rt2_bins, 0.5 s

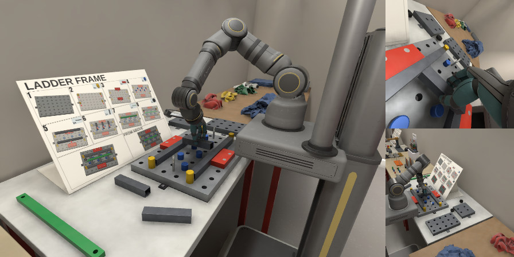R 324 162 52, -4 0 -100, -3 -100 1, 19, tips 14 24 104, 20 56 105, 6 56 105. Base. Camera -9 792 388, 46 -81 -37, -86 -51 3

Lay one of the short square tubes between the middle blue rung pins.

0 129 128 121 128 122 128 241 128 128 128 128 128 128 128 128 128 128 128 128
